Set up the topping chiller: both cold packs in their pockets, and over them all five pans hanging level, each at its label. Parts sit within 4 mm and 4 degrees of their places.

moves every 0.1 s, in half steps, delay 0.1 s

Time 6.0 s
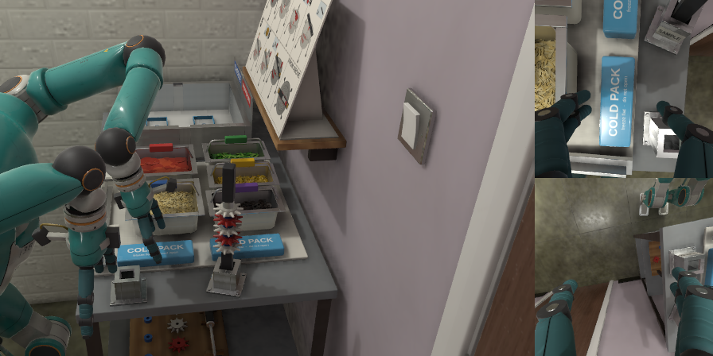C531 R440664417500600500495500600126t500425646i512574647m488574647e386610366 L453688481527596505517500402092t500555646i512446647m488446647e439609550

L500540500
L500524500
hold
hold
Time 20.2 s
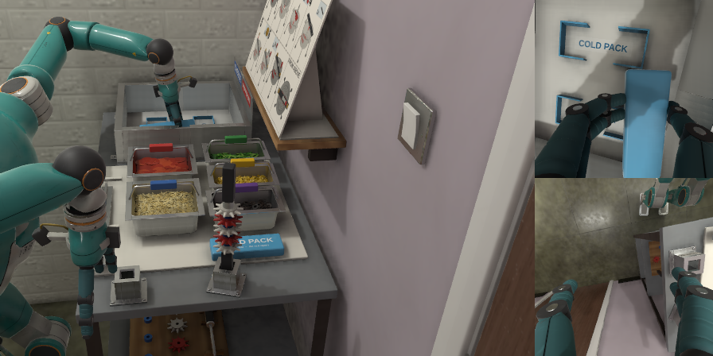C531 R440664417500600500495500600123t500429646i512569647m488569647e386610366 L446679625515597520529515405054t500568646i512496642m488496641e364622633

R501492513511500500500t500509499i500490499m500490499 L497414499490504498500
R502488521517498499500t500507500i500489500m500489500 L499404494487504499500
R505484526523498497500t500506500i500496500m500496500 L500404485483504501500
R506482530527500497500t500506500i500495500m500495500 L502410469478506499500
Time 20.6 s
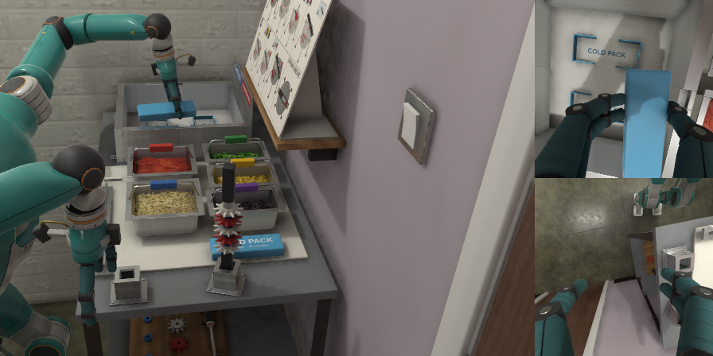C531 R441662421500600509494491599097t500441646i512555647m488555647e386613365 L446661624516598511526507404054t500568646i512496642m488496641e365621633

R505482531527500497500t500499500 L503420453473508499500
R505480531527498497500t500510501i500487500m500487500 L505436437469510498500
R505480531527498497500t500502500i500499500m500499500 L508454424466510497500
R505482531528498499500t500507500i500495500m500495500 L510472417465510495500
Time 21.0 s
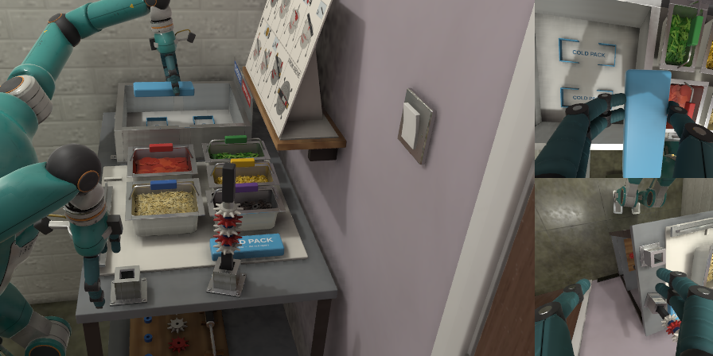C531 R442658428502596529493471596084t500447646i512548647m488548647e387619362 L446645612518598490520486403054t500567647i512496642m488496641e369619632

R505482533528500499500t500498499i500505500m500505500 L510484413465510495500
R505482533525500498500 L510490408464510498500
R505482533525498498500 L511492410464510498500
R505484531527498497500 L511492410463510496500
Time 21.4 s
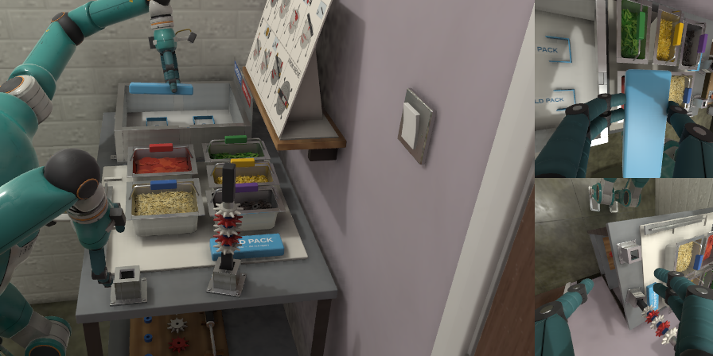C531 R443654436503588547492454588087t500447646i512551647m488551647e387623361 L449642592519591464512462409054t500567647i512496642m488496641e371618632

R505484531527498497500 L511494410463510496500
R505482531528498499500 L510496408464510498500
R507482532528500499500 L511494410464510498500
R505484533527500497500 L513496409463510496500
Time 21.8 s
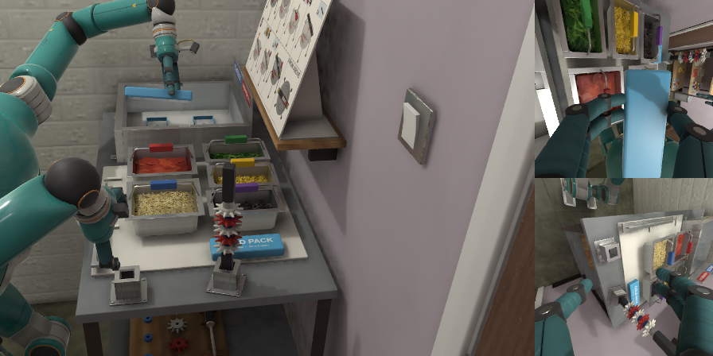C531 R444650442503579562491439579088t500447646i512552647m488552647e388627360 L451641574518580443506441419054t500567647i512496642m488496641e373618631

R505484533527498497500 L513496409463508496500
R505484531525498498500 L513498409463508496500
R505482531525500498500 L513498409463510496500e528490490
R505484533527500497500 L514500407463510496500
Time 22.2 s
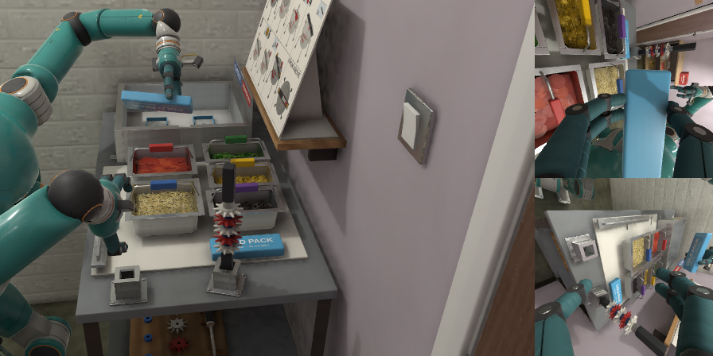C531 R445646449504565576489425565088t500447646i512552647m488552647e389632359 L454639554515562423499422437054t500567647i512496642m488496642e378618631

R505484533527498497500 L514498402463510496500
R505484533528498499500 L515504404463510496500
R507482532528500499500 L515502409463510496500
R505484533527500497500 L514504407465510495500
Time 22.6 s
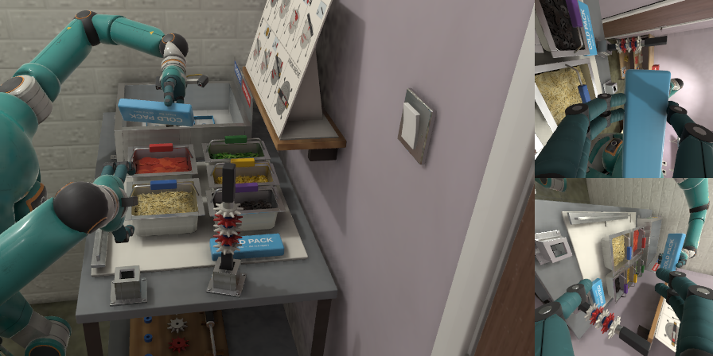C531 R446642457504549587487414549088t500447646i512552647m488552647e391638359 L457639533510540409493409460054t500567647i512496642m488496642e388616628

R505484533527498497500 L515504404465510495500
R505484533527498497500 L517504403463510496500
R506484534528500499500 L518504405464510498500e587542460
R505484533527500497500 L516506408466508497500
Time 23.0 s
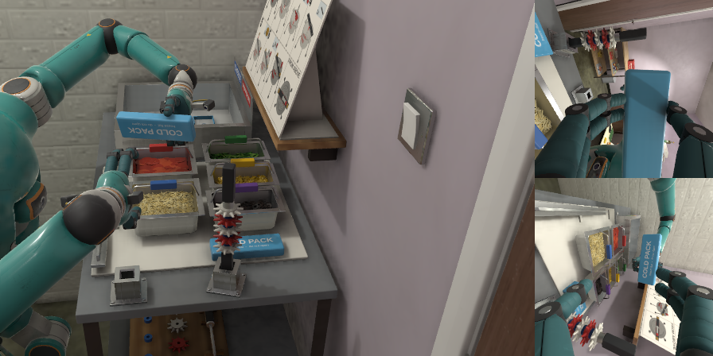C531 R447638465504528596486405528088t500447646i512552647m488552647e396648360 L460640510502512401487402488054t500567647i512496642m488496642e409623620

R505484531525498498500 L515504410466508497500
R505488526521498498500 L514504426471506498500
R504490520517500499500 L509502446480504498500
R501494513511500500500 L503502468487504499500
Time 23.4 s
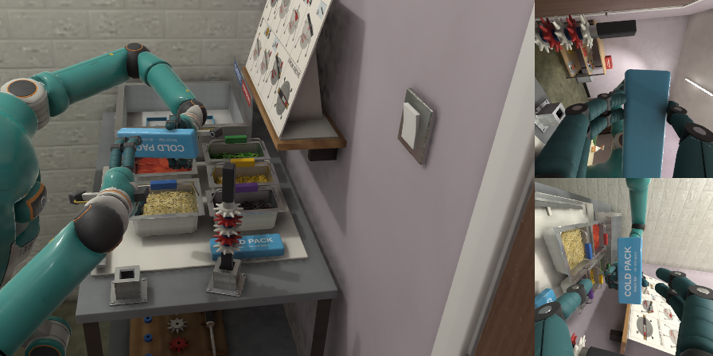C531 R448634471503512599484402513088t500447646i512552647m488552647e400655362 L463640494497491400485402509054t500567647i512496642m488496641e421634612

R501496506506500499500 L501500482493502499500
hold
hold
hold
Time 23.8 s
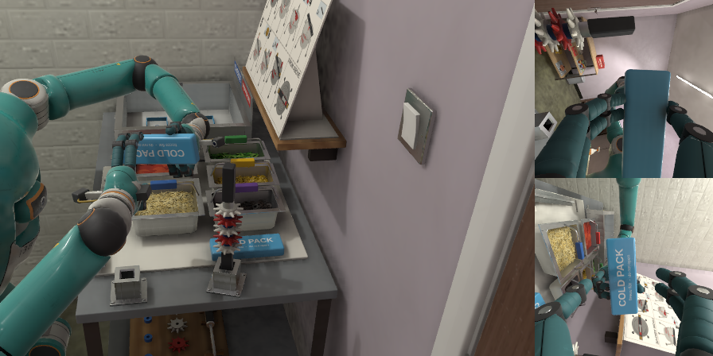C531 R449633473504507600484402507088t500447646i512552647m488552647e401658363 L464640489495485401484403516054t500567647i512496642m488496641e425639609

hold
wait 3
R501502517t500506500i500496500m500496500
R501506537498502501500
R503508551i500496500m500496500
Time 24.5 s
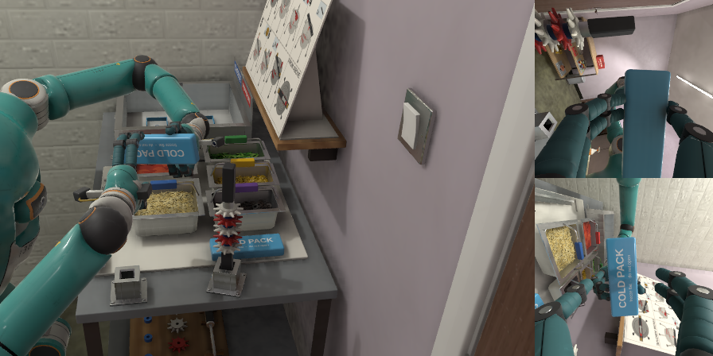C531 R449634475504507600484402507084t500449646i512550647m488550647e402658363 L464640489495485401484402516054t500567647i512496642m488496641e425639609

R502508556497502499500t500501500i500499500m500499500 L500500500
R502506554497502499500t500510500i500492500m500492500e542486521
R502504545t500499500i500499500m500499500 Le500494500
R502504530498502501500t500509499i500490499m500490499
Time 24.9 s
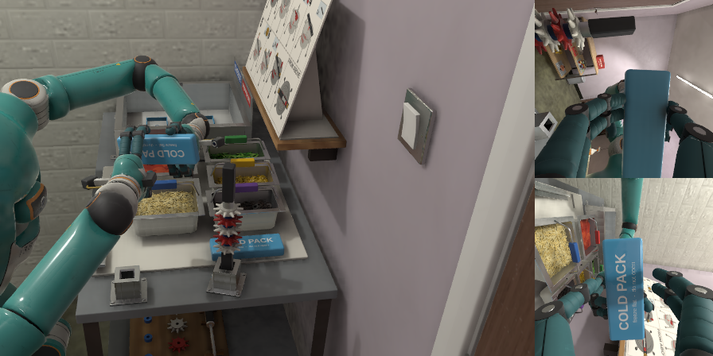C531 R449635488505509600484402509071t500457646i512545647m488545647e412654368 L464641489495485401484402516054t500567647i512496642m488496641e425639609

R501502517t500496500i500501500m500501500
Ri500502500m500502500
hold
hold
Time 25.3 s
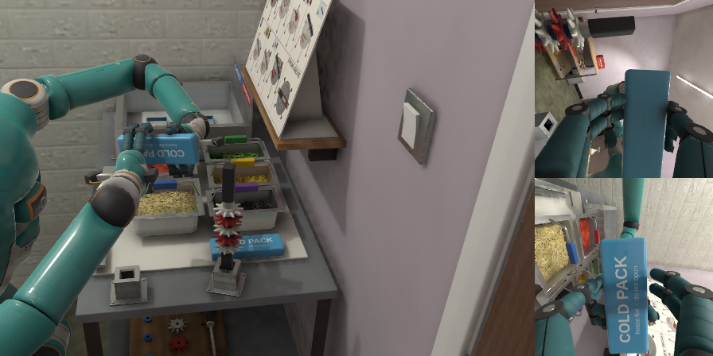C531 R449636490505509599484402510073t500454646i512545647m488545647e413652369 L464641489495485401484403516054t500567647i512496642m488496641e425638609

hold
Rt500510500i500491500m500491500
Rt500524501i500482501m500482501
Rt500525499i500479498m500479498
Rt500524498i500480498m500480498
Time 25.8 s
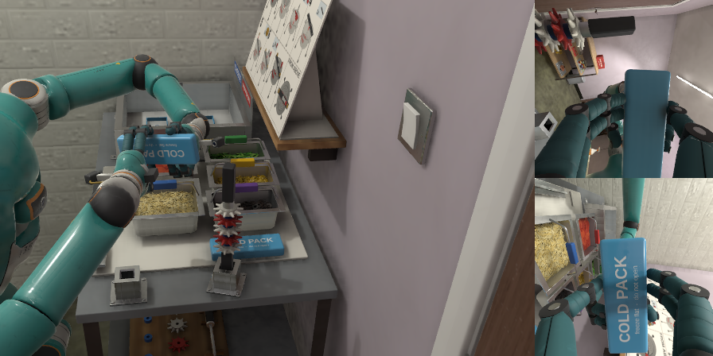C531 R449636490505509599484402510053t500466647i512536648m488536648e413652369 L464641489495485401484402516054t500567647i512496642m488496641e425638609

Rt500528494i500477495m500477495
hold
Rt500528493
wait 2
Lt500499503i500486502m500486502
Lt500491505
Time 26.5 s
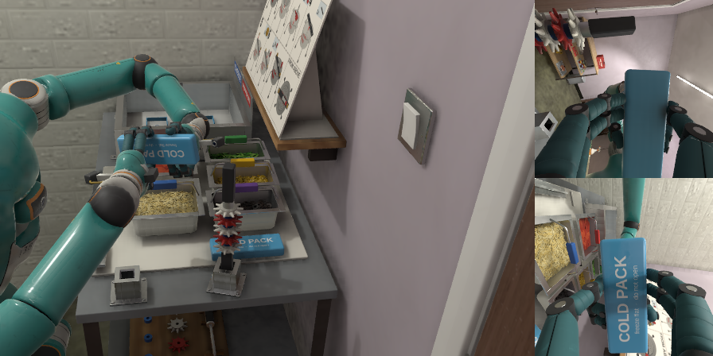C531 R449636490506510599484402510052t500466648i512535648m488535648e413652369 L464640489495485401484402515056t500567647i512494642m488494642e425638609

Lt500486506i500487501m500487501
Lt500493503i500486500m500485501
Lt500503500i500484501m500484501
Lt500515495i500486501m500486501
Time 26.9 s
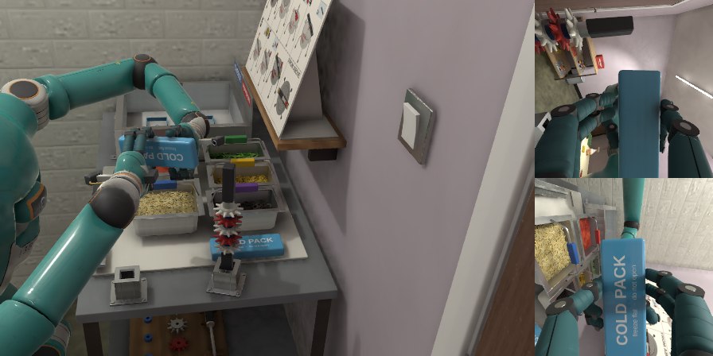C531 R449636490506509599485402510052t500465648i512534648m488534647e413652368 L464640489495485401484403516066t500562651i512479643m488478643e425638609

Lt500524489m500492501
Lt500526486i500497501
Lt500514492i500499501m500499501
Lt500498501i500500502m500499502
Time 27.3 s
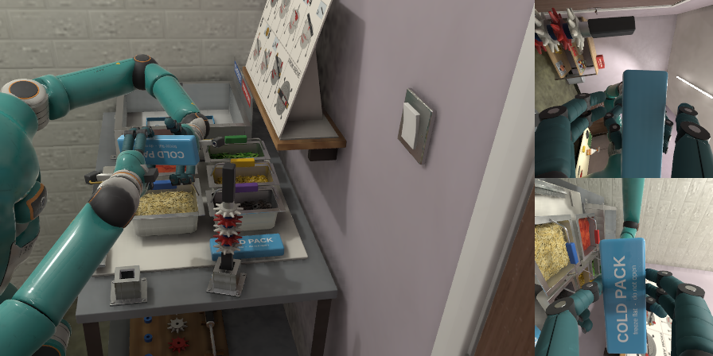C531 R449636490506509599484402510052t500465648i512534648m488534647e413652369 L464641489495485401484402516103t500587640i512468645m488468644e425638609

Lt500490506
Lt500491505i500500501
L500500504t500487504i500480501m500481501
L501504522t500482502
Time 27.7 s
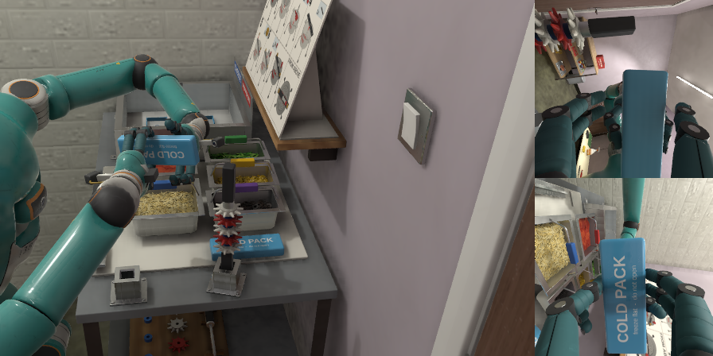C531 R449636490505509599484402510052t500465648i512534648m488534647e413652369 L464640489495485401484402516097t500578645i512464647m488464647e425638609

L501508541502500499500i500484500
L500510565509498500500t500487499
R500500500497500499500 L496510576516496502500t500488499e447456545
R499502498491498500500 L490506568526492500500t500491500i500501500m500501500
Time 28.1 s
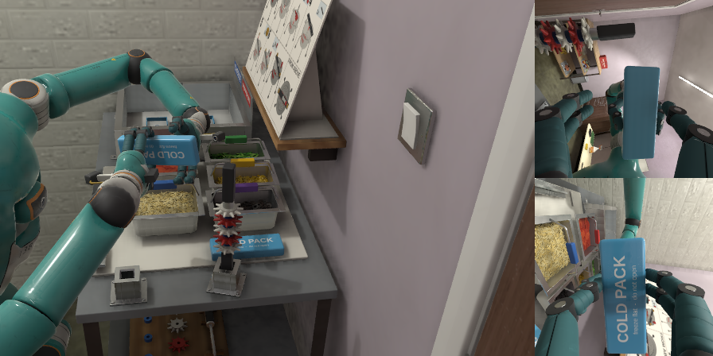C531 R449636490505510599484402511052t500465648i512534648m488534647e413652369 L464643501497491400485402509093t500559645i512449647m488449647e417634616

R500508496486498502500 L484502548532490499500t500491501i500504500m500504500
R499514494477496503500 L483502536536490502500t500498501i500501500m500501500
R500518491471494504500 L482502530536490502500t500499500i500498500m500498500
R502520488465494504500 L483502527538490501500
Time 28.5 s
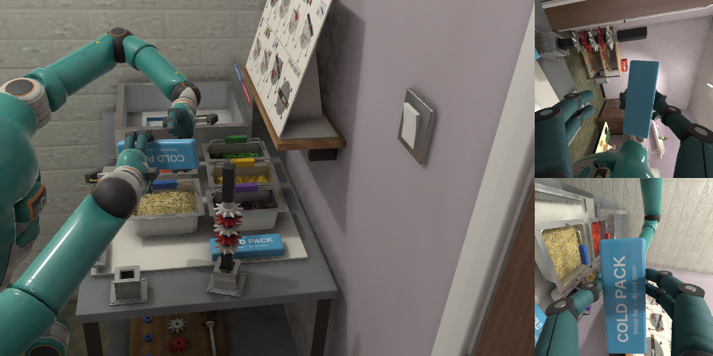C531 R449639489502525597485404525052t500465648i512534648m488534647e414645369 L460644510504516401485402483086t500553646i512450647m488450647e406621621

R500524489462496503500 L483502525538488501500
R500524491462496503500 L483500525535488500500
R500526491465494504500 L481502526536490502500e463454501
R500526491465494504500 L483502525536490502500
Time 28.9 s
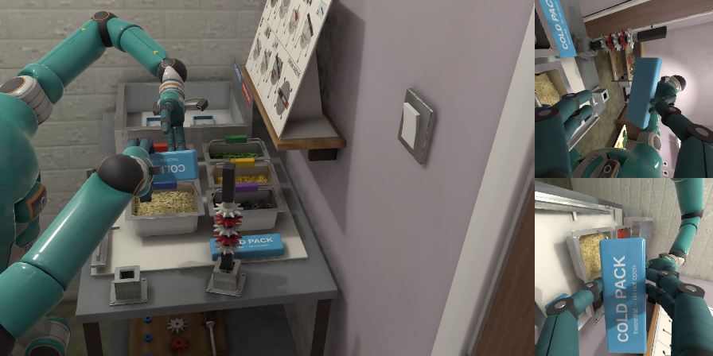C531 R449645486497551586486414550052t500465648i512534648m488534647e419638372 L457645516512541410489410457088t500553646i512448647m488448647e397612623

R500528491462494503500 L484502522538490501500
R501530493462494503500 L484502524538488501500e481478497
R499532494465494504500 L483502525538488501500e487486499
R499534494465494504500 L485502526538488501500e492486497
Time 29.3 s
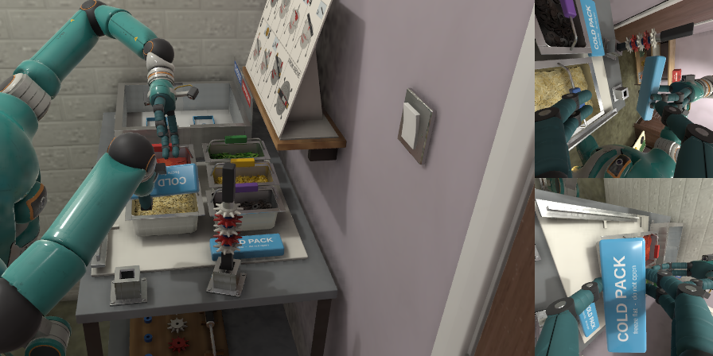C531 R449652484492570571486429569052t500465648i512534648m488534647e424635377 L454645521518561423493423437088t500553646i512448647m488448647e393607622

R499534494464494503500 L484502524536488502500e497482493
R499538494462496503500 L484502524535488500500e502484490
R500540496463496505500 L484502524537490499500e508484488
R500542496463494505500 L484504524538490501500e513484485
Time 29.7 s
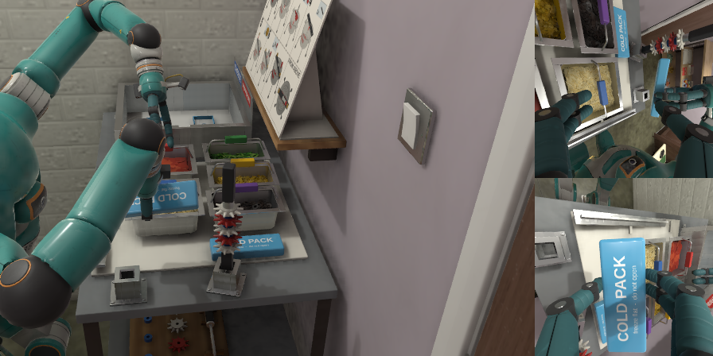C531 R449661482487588546485452586052t500465648i512534648m488534647e433631387 L450646528524581447500445416088t500553646i512448647m488448647e392603620

R500546496462494503500 L484504522536488502500e516482482
R498548496464494503500 L484502522536488502500e520482480
R497554497465494504500 L484502524536490502500e523482477
R498558496465494504500 L484504524538490501500e526482475
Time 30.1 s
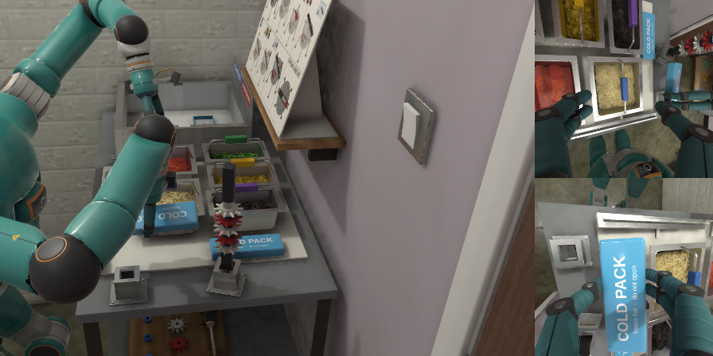C531 R449672481483596521481476595052t500465648i512534648m488534647e440631398 L447647533526592472508469405088t500553646i512448647m488448647e396599617

R499560498465494504500 L484504522537488499500e527482473
R500550500470496502500 L485504522533490501500e529486472
R498540501477496501500 L487504521531490502500e530490474
R500524500487498501500 L491500515522492501500e524494479
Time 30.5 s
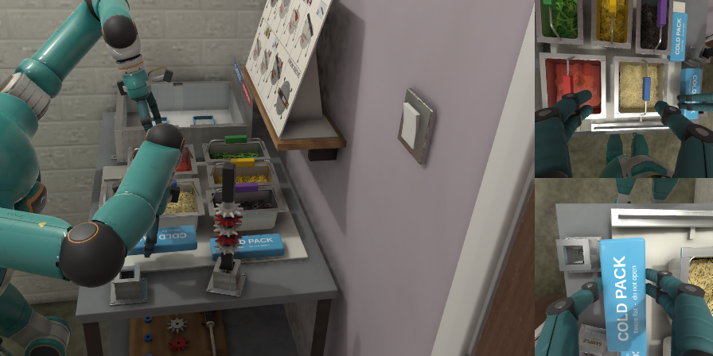C531 R449683480480598500478496598052t500465648i512534648m488534647e445633406 L444648538527596495515491402088t500553646i512448647m488448647e401597612

R499514498494500501500e502492510 L493500509515496500500e516498487
R500504500497500499500
hold
hold
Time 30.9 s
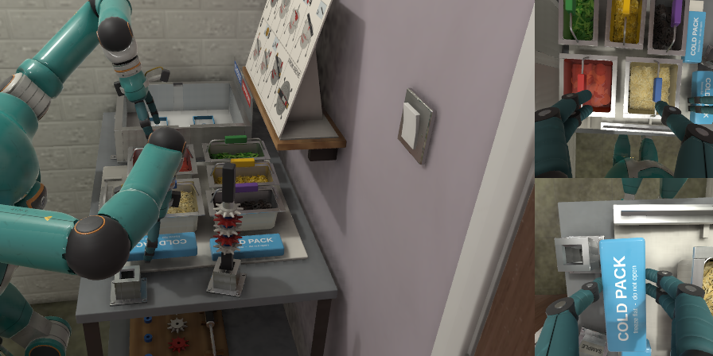C531 R448685480480598495478501597052t500465648i512534648m488534647e446632409 L443648540527596505518500402088t500553646i512448647m488448647e405596609

hold
hold
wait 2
R497514503
R495530509501500497500
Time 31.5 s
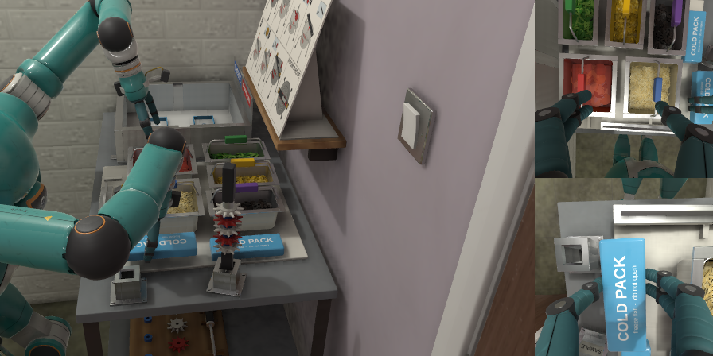C531 R448686480480598495478501597052t500465648i512534648m488534647e446632409 L443648540527596505518500402088t500553646i512448647m488448647e405596609

R494538511500500496500
R495532509500500496500
R498522505
R501514502
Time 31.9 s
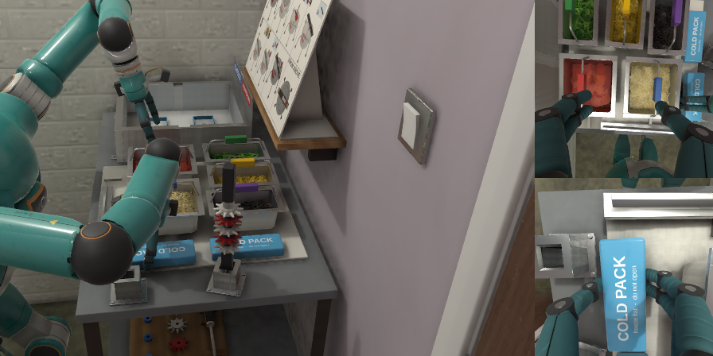C531 R447693482482598495478501597052t500465648i512534648m488534647e447636410 L443648540527596505518500402088t500553646i512448647m488448647e404596609

R500506500
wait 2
Rt500515497i500489498m500489498
R500500500t500499500i500499500m500499500
Rt500498500i500501500m500501500
Rt500497500i500502500m500503500
